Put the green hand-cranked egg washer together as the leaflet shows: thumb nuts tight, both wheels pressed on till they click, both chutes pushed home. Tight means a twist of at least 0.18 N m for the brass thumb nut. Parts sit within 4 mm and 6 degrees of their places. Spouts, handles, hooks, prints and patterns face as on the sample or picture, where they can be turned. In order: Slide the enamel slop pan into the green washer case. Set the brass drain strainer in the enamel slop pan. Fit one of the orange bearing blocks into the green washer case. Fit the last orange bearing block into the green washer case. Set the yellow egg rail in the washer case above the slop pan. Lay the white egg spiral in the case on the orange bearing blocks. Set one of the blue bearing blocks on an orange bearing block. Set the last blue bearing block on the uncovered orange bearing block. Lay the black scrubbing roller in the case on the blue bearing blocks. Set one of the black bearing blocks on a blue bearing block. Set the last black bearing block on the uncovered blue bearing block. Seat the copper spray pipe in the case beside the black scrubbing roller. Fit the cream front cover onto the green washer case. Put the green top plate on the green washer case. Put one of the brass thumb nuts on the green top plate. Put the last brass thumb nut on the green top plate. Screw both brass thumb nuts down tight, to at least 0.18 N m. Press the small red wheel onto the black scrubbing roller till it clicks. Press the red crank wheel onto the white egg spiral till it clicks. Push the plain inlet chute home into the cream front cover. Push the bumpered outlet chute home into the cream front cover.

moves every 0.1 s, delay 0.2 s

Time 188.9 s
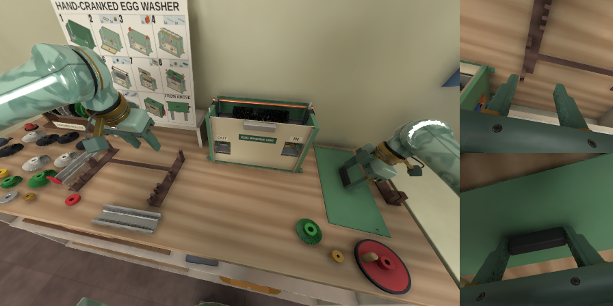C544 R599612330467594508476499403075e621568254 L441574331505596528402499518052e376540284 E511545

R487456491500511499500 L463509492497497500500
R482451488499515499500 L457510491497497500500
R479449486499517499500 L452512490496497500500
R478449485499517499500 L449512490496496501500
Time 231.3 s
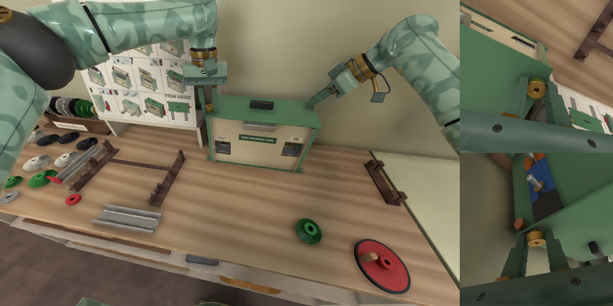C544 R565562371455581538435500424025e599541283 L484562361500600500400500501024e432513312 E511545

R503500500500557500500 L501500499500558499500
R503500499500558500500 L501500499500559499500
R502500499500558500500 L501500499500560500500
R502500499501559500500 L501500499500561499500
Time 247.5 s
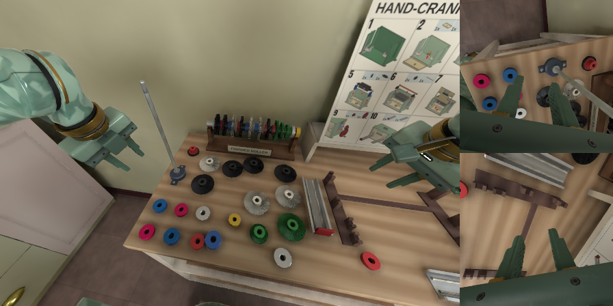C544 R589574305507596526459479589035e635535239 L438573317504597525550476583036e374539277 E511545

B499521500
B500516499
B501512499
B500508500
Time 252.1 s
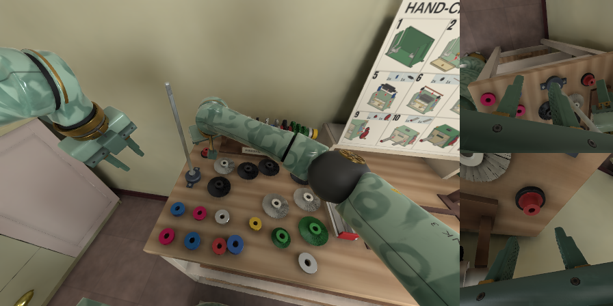C544 R475597365475581553410500457052e547556292 L438573317504597525550476583036e372539277 E511545

R500521499500499500500
R500520499
R500516500
R500513500
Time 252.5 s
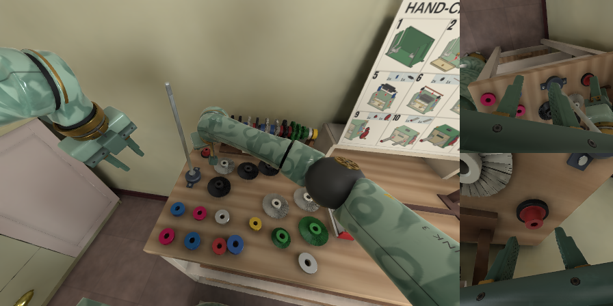C544 R475604364474581553410500456052e547560291 L438573317504597525550476583036e372539277 E511545

R500509499
hold
hold
hold
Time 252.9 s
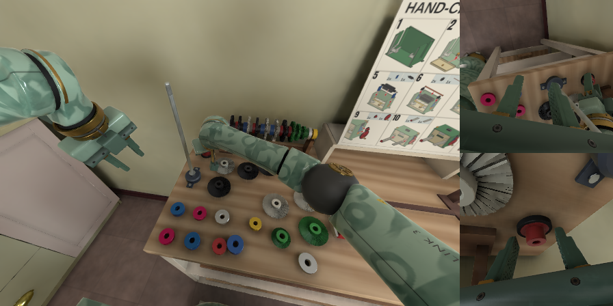C544 R475610364474581553410500456052e546562290 L438573317504597525550476583036e372539277 E511545

R501500500500500500460
R501500500500500500460
R500500499500500500463
hold
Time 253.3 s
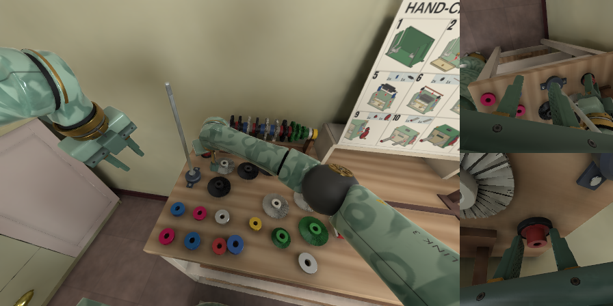C544 R475611365474581553410500456024e546563290 L438573317504597525550476583036e372539277 E511545

R500496499
R500490500
R502482496
R505477489
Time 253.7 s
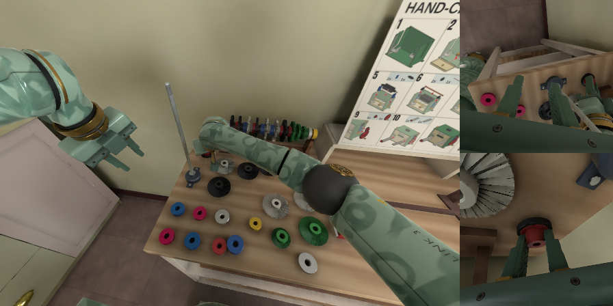C544 R475610364474581553410500456024e546562290 L438573317504597525550476583036e372539277 E511545

R512478479e529494504
R518482468e539497503
R524486460e543500500
R526487456e543499498
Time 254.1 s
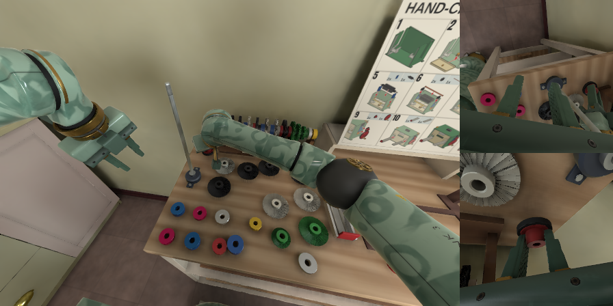C544 R479602358474581553410500456024e553560291 L438573317504597525550476583036e372539277 E511545

R528486455
R531485457
R534484461
R537483464
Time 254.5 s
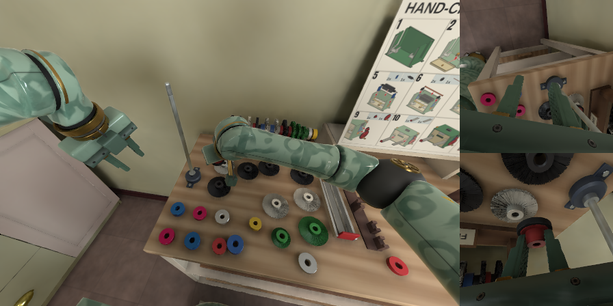C544 R490596340474580553410500456024e571560291 L438573317504597525550476583036e372539277 E511545

R538483469
R538484474
R535485479
R530487484
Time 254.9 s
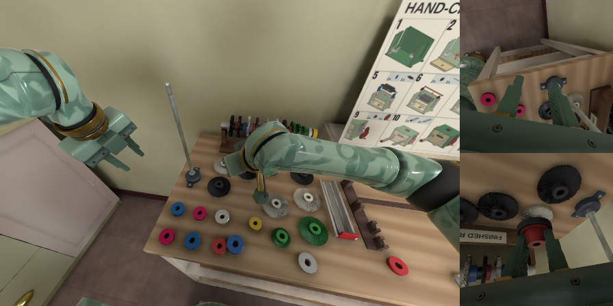C544 R505589326474581553410500456024e589556287 L438573317504597525550476583036e372539277 E511545

R523490489
R516493493
R509495496
hold
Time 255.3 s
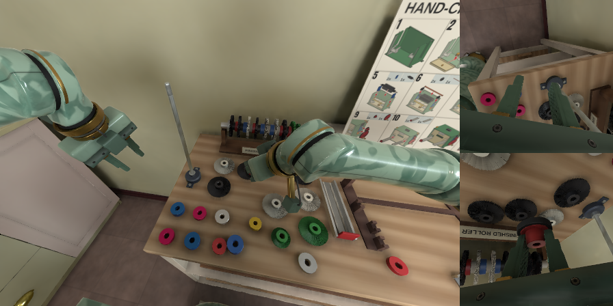C544 R517584320474581553410500456024e601552281 L438573317504597525550476583036e372539277 E511545

hold
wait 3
B500498500
B500493500
B500488500
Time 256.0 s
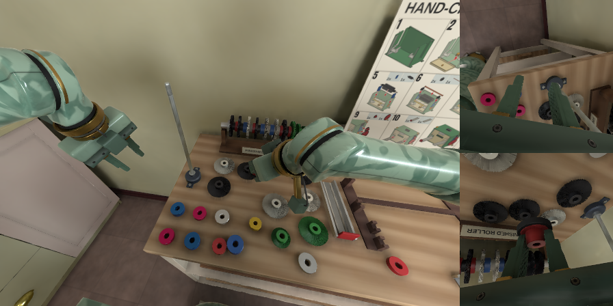C544 R518583319474581553410500456024e603551280 L438573317504597525550476583036e372539277 E511545

R502499499 B500483500
B500478500
B500473501
B500468501
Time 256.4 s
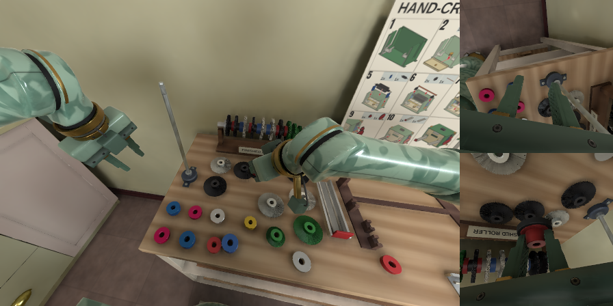C544 R518583319474581553410500456024e603551280 L438573317504597525550476583036e372539277 E511545

B500464500
B500460500
B500455500
B500452501
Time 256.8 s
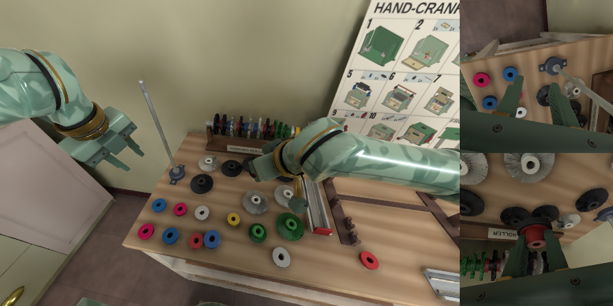C544 R519583319474581553410500456024e603551279 L438573317504597525550476583036e372539277 E511545

B500448501
B500444501
B500441500
B500438500
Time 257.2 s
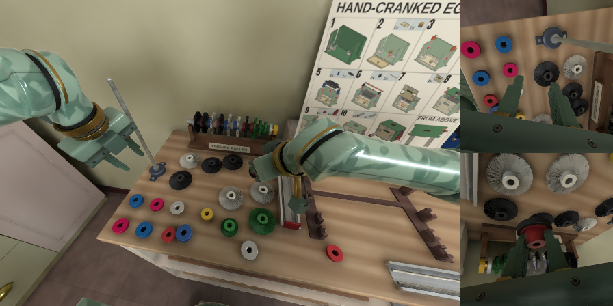C544 R519583319474581553410500456024e604551279 L438573317504597525550476583036e372539277 E511545

B500436501
B500433501
B500431501
B500429500
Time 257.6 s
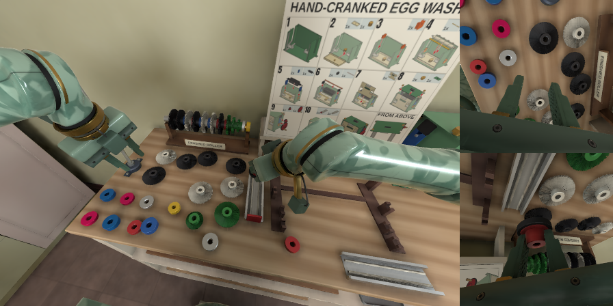C544 R518583319474581553410500456024e603551279 L438573317504597525550476583036e372539277 E511545

B500428500
B500427501
B500426501
B500426501
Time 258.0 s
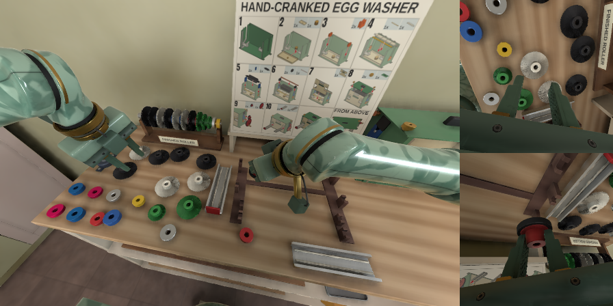C544 R518583319474581553410500456024e603551279 L438573317504597525550476583036e372539277 E511545

B500426501
B500427501
B500427500
B500428500
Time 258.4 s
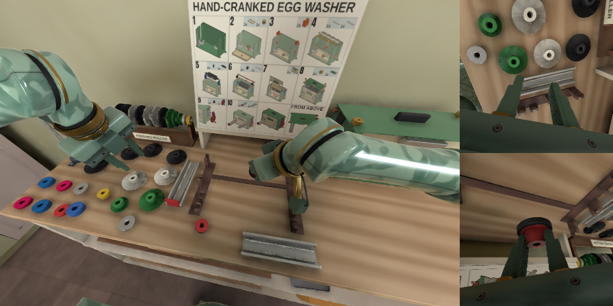C544 R518583319474581553410500456024e603551280 L438573317504597525550476583036e372539277 E511545

B500429501
B500431501
B500434501
B500435500
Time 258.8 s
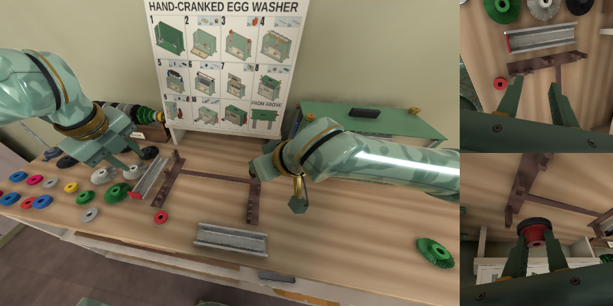C544 R518583319474581553410500456024e603551280 L438573317504597525550476583036e372539277 E511545

B500438501
B500441501
B500445500
B500448500
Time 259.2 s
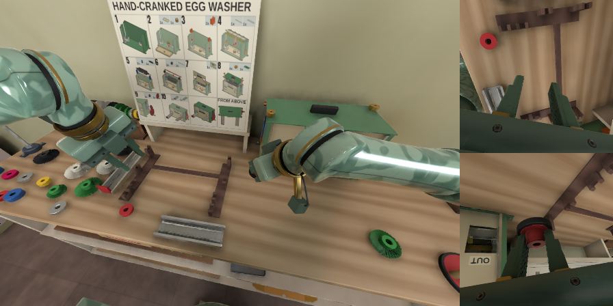C544 R518583319474581553410500456024e603551280 L438573317504597525550476583036e372539277 E511545

B500452500
B500455501
B500459501
B500464500
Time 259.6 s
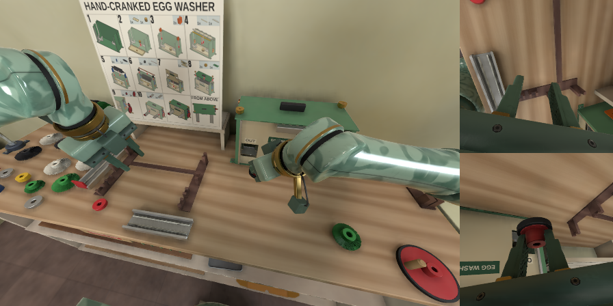C544 R518583319474581553410500456024e603551280 L438573317504597525550476583036e372539277 E511545

B500469500
B500474500
B500478500
B500483500
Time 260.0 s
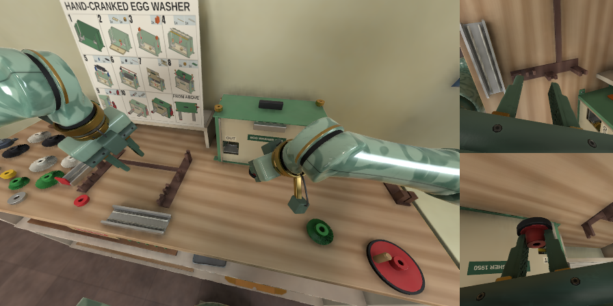C544 R518583319474581553410500456024e603551280 L438573317504597525550476583036e371539277 E511545

B500488501
B500494500
hold
hold
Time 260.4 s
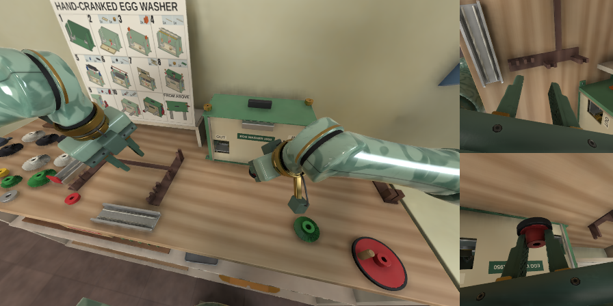C544 R518583319474581553410500456024e603551280 L438573317504597525550476583036e371539277 E511545

hold
hold
R505496500501501502500
R509492501501501505500
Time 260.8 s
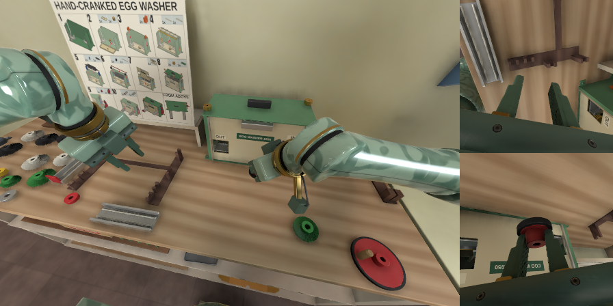C544 R518583319474581553410500456024e603551279 L438573317504597525550476583036e372539277 E511545

R516488502502502508500
R521484503502503511500
R526480504503504514500
R530476505503505516500
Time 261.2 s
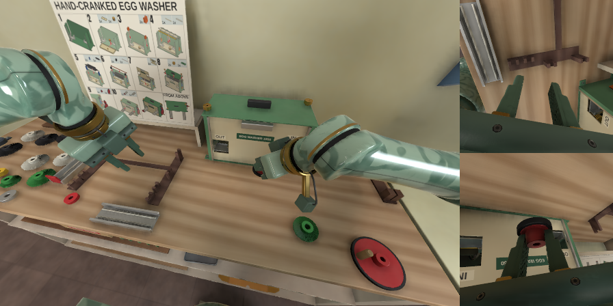C544 R522581320470578554410495458024e608552276 L438573317504597525550476583036e372539277 E511545

R533474505504506517500
R534474505504506518500
R534473506504505518500
R534473506504505519500
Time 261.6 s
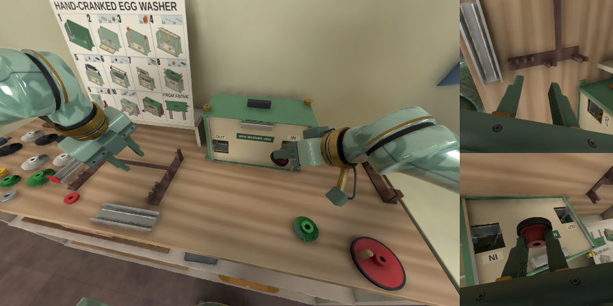C544 R534571322457568560410476463024e622554261 L438573317504597525550476583036e372539277 E511545

R534476508504505519500
R533480509503505519500
R531485512503504519500
R529489514503503519500
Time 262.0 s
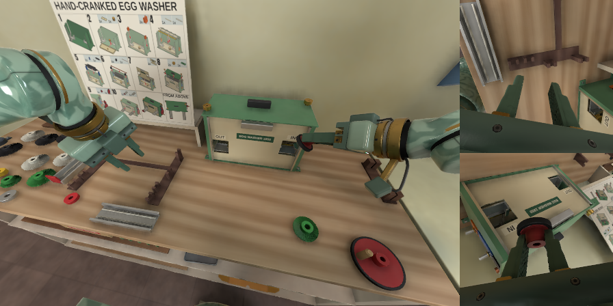C544 R549560325446551567417453468024e631554243 L438573317504597525550476583036e372539277 E511545

R528494517502502519500
R526499520502502519500
R524505523502501519500
R522510525502500519500
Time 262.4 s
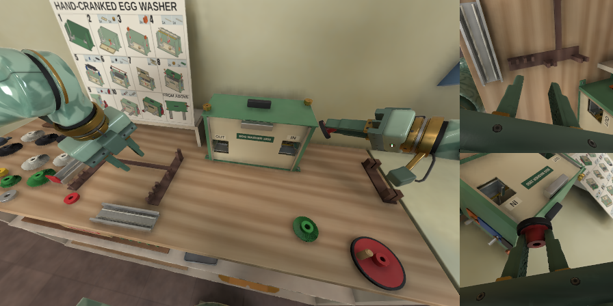C544 R562556331437532571432433470024e634555233 L438573317504597525550476583036e372539277 E511545

R521515527501500519500
R520518529501499519500
R518520530501498519500
R517520530501499519500
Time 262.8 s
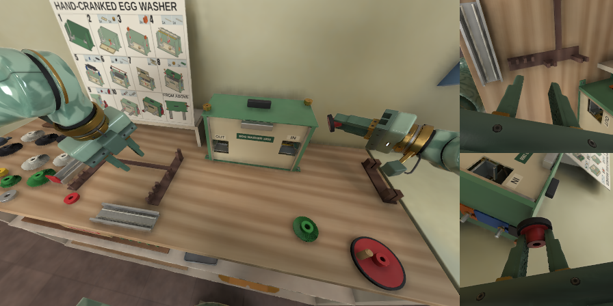C544 R572560342431512571453417469024e630566234 L438573317504597525550476583036e372539277 E511545

R517519529501499519500e463539527
R515518526501499517500e459533529
R505518522501499514500e462524527
R495516517500499510500e469516522
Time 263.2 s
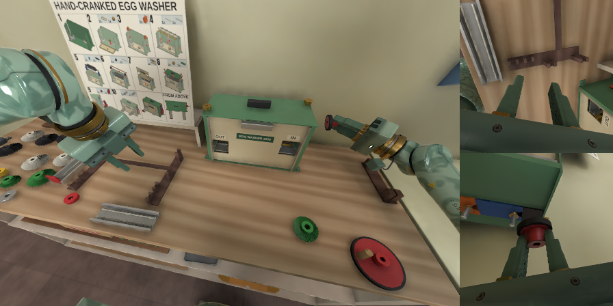C544 R580568355429491570479408467024e617584245 L438573317504597525550476583036e372539277 E511545

R489512511e478512514
R489507505500500501500e486508506
R493502501
hold
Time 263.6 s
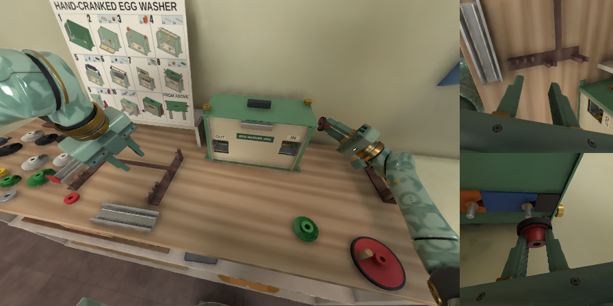C544 R579576362430480569494406467024e604592254 L438573317504597525550476583036e372539277 E511545

hold
hold
R497499500
R493499501500500501500
R492499501
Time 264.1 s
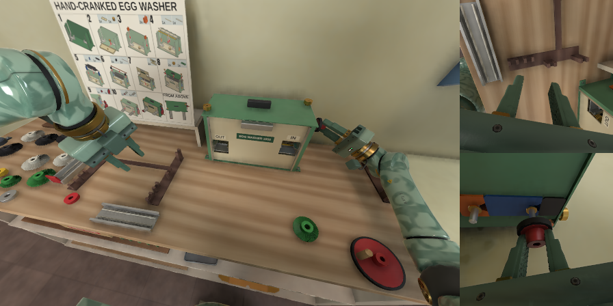C544 R578577363430480569494406467024e602593254 L438573317504597525550476583036e372539277 E511545

R493499501
R493499501
R493499500
R492499500
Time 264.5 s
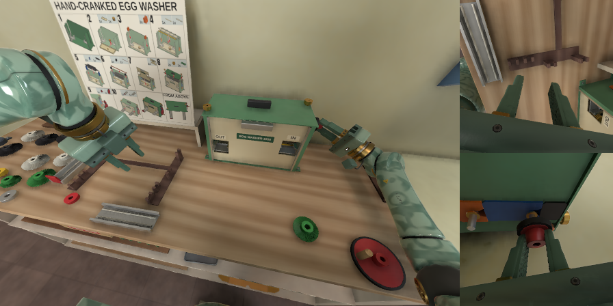C544 R575577364430480569494406467024e601594255 L438573317504597525550476583036e372539277 E511545

R493499501
R493498501
R494499501
hold
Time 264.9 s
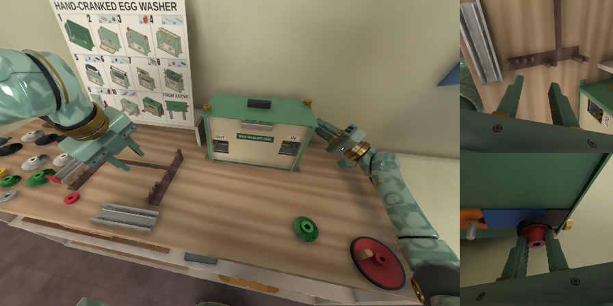C544 R572577364430480569495406467024e600594255 L438573317504597525550476583036e372539277 E511545

hold
R500499499
hold
R499499499
R495499500
R490499501
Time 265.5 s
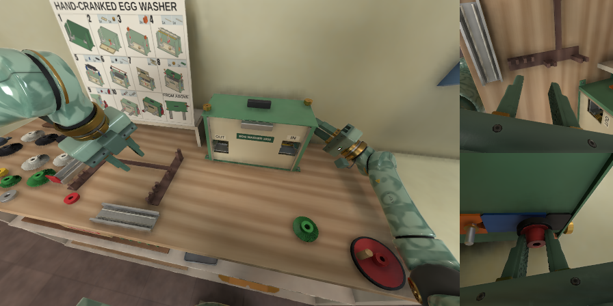C544 R570577364430480569494406467024e599595255 L438573317504597525550476583036e372539277 E511545

R486499502
R482499502
R479499503
R476499503
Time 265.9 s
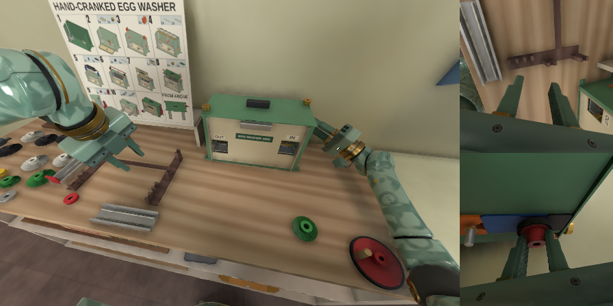C544 R569577365431480570494406467024e598595255 L438573317504597525550476583036e371539277 E511545

R475499503
R477499502
R482499501
R488499501
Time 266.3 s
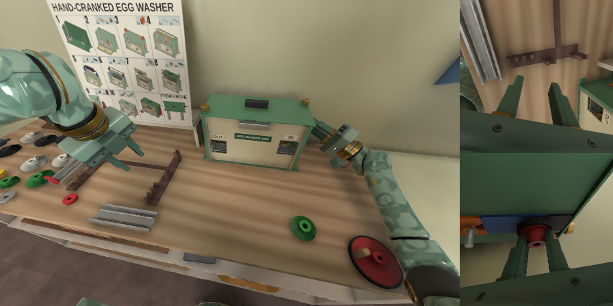C544 R567577365432479571495406467024e596596255 L438573317503597525550476583036e370539277 E511545

R493499500
R498499500
R502499499
R505499498
